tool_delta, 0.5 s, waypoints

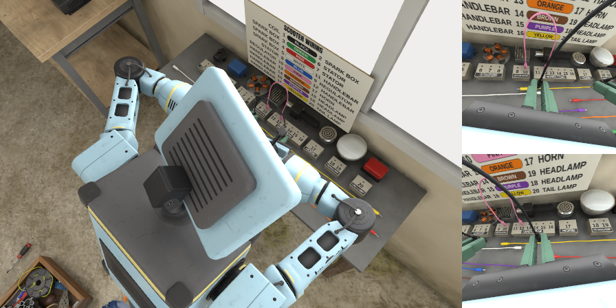R 79 1040 519, 42 64 64, 83 0 -55, 10. L -21 1042 615, 62 65 43, 56 1 -83, 10. Base. Camera 1189, -9 91 41, 100 10 0

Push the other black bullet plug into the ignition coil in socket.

R500500500500500500491 L500500500500500500490 B500582500
